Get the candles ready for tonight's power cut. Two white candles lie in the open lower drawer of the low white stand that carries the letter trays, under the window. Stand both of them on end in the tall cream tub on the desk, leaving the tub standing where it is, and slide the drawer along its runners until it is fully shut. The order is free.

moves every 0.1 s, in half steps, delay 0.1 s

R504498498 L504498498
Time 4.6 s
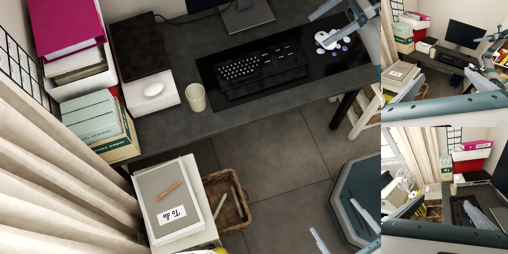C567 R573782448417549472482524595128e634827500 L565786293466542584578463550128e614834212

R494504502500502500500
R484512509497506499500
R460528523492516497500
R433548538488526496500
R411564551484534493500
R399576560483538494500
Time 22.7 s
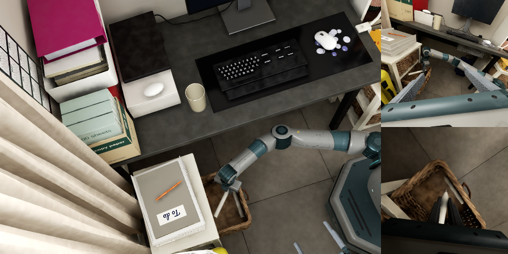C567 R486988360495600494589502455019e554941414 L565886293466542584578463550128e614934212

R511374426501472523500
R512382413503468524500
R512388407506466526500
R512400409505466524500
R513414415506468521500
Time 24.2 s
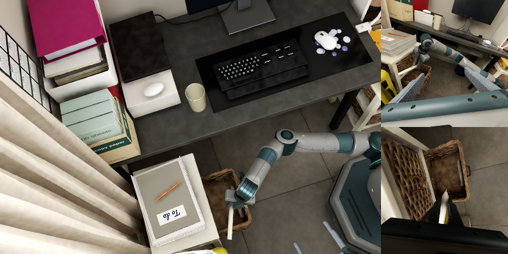C567 R490953333472596493596527489019e555923399 L565886293466542584578463550128e614934212

R503474501e498482496 L501474502e498480501
R503458501e498466496 L503460501e498466501
R502444499e500452494 L503446501e498452501
R500432500e501440493 L503434501e499440503
R500432500e501440493 L503434501e499440503
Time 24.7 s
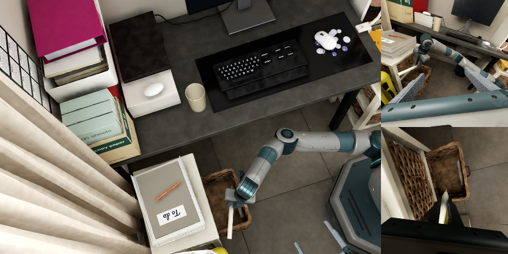C567 R490947333472596493596527489019e555916399 L565879293466541584578463550128e614926212

R501436502e500444496 L503438501e499444503
R501446502e498450496 L501444502e498450501
R503446501e499450498 L501444502e498450501
R503446501e499450498 L501446502e500452500
R503446501e498452496 L503448501e500452500
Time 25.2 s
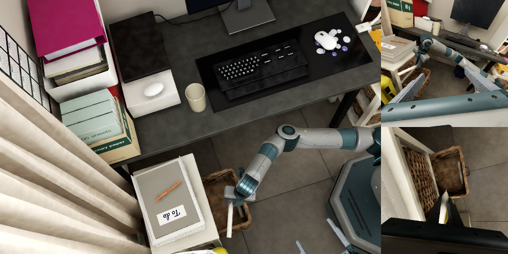C567 R490935333472596493596527489019e555904399 L565867293466542584578463550128e614914212

R500444500e500450496 L502446499e500450500
R500446500e500450496 L502446499e498452501
R500448500e498452496 L502446499e498452501
R503444501e498448496 L501444502e498450501
R503444501e498448496 L501444502e498450501
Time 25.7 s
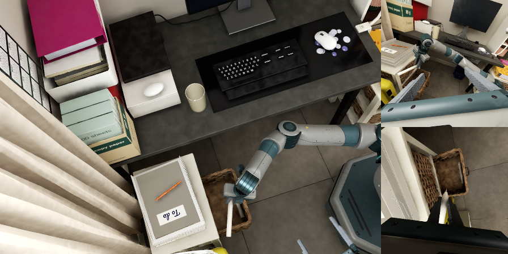C567 R490925333472596493596527489019e555894399 L565857293466542584578463550128e614904212

R503444501e499448498 L501446502e500450500
R501444502e498448496 L503444501e500450500
R501444502e498448496 L503444501e500448500
R501444502e498448496 L503444501e498450501
R502450499e497452499 L503452501e499456498
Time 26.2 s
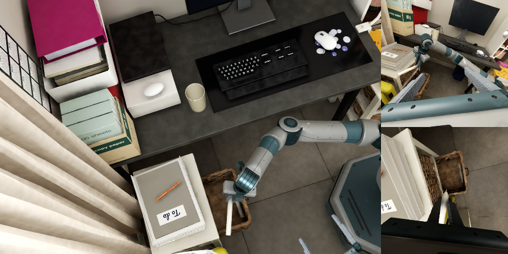C567 R490914333472596493596527489019e555883399 L565846293466542584578463550128e614893212

R502462499e497462499 L501464502e499468498
hold
hold
hold
hold
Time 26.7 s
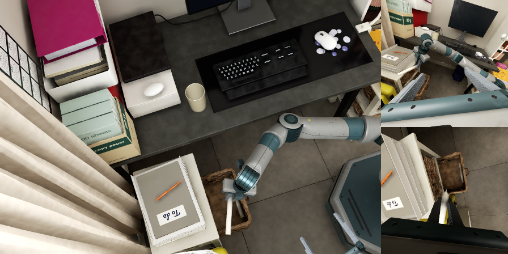C567 R490909333472596493596527489019e555878399 L565841293466542584578463550128e614889212

hold
L503496501
hold
R497492503501500502500
R490482506504498505500
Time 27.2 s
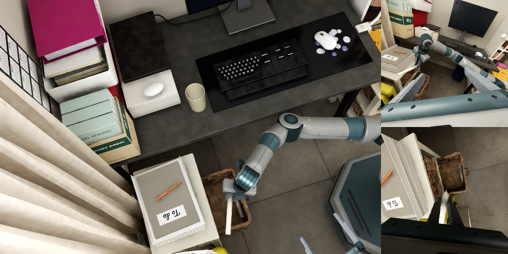C567 R490909333472596493596527489019e555878399 L565841293466542584578463550128e614889212

R476466514512498513500
R460444525520498522500
R447426534529498529500
R443410540534498531500
R443404547537498532500
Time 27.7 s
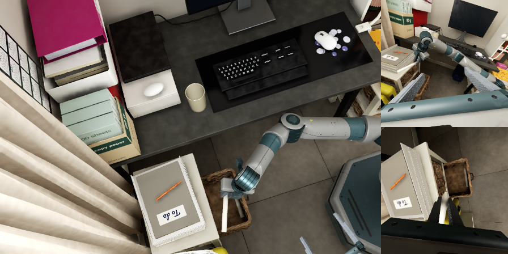C567 R483900337462592504592538494019e557870395 L565841293466542584578463550128e614889212

R446402554541498531500
R453402560543498530500
R457400565544498528500
R464400566545500527500
R468400571547500524500
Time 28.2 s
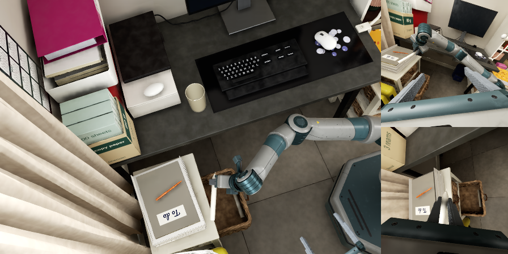C567 R473882348445579527583555509019e561859390 L565841293466542584578463550128e614889212

R474398575548502522500
R479398580547502520500
R482396583548502517500
R486394588549502515500
R486390594548502513500
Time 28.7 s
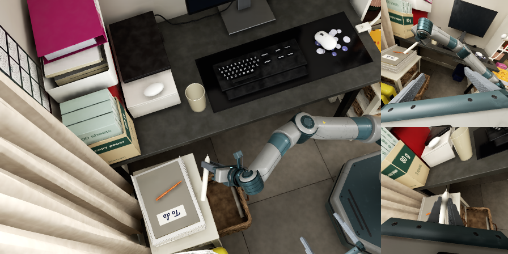C567 R468864361436560548576560526019e564853389 L565841293466542584578463550128e614889212

R489386600549502510500
R488386604549500508500
R489386606550500506500
R489388610549498504500
R487390611546498501500
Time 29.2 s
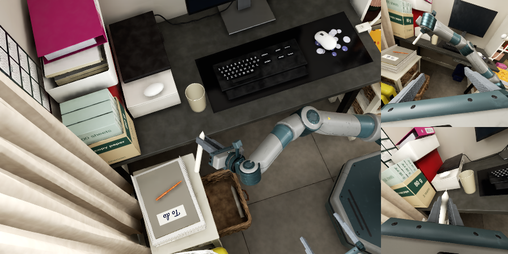C567 R465840383433534566572551547019e568845395 L565841293466542584578463550128e614889212

R486392614545496499500
R485398618542494496500
R484404621541492494500
R482414626539492490500
R479426629538490487500
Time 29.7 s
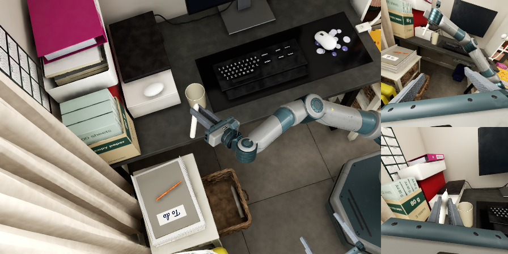C567 R461820406431515571571533562019e571840407 L565841293466542584578463550128e614889212

R476440633536490483500
R473458630533488480500
R474478623530490479500
R477492602523492482500
R483502576516494487500
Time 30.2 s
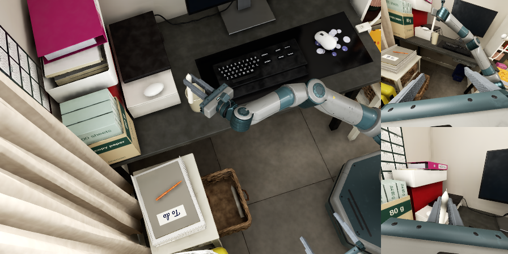C567 R456811431428508569569508571019e574840421 L565841293466542584578463550128e614889212

R489504548511496491500
hold
hold
hold
hold
